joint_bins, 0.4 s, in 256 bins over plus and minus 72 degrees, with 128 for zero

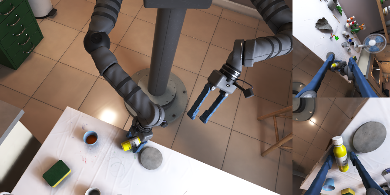R joints 73 22 -94 63 -142 96 -94, 652 -219 776, 9 -24 -97, 93 36 -1, 61. L joints 76 30 -66 98 -139 75 -122, 667 -1 1077, 55 -50 -67, 2 -79 61, 51. Camera 1005 -249 1837, -48 8 -88, 6 100 6

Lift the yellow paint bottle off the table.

128 128 128 128 128 127 128 42 128 128 128 128 128 128 128 106
